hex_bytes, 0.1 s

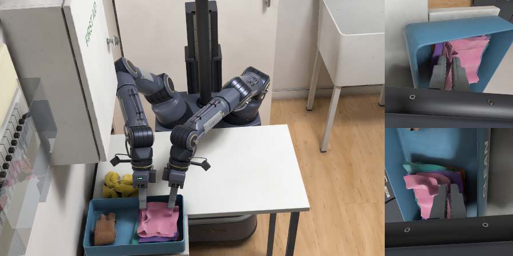R -222 1221 1015, -4 87 -49, -1 49 87, 5. L -130 1221 1014, -23 85 -48, 6 -48 -87, 8. Base. Camera 2169, -3 66 75, 100 5 0

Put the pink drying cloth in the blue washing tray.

800800800800800800E8D800800800800800800EA8800800800
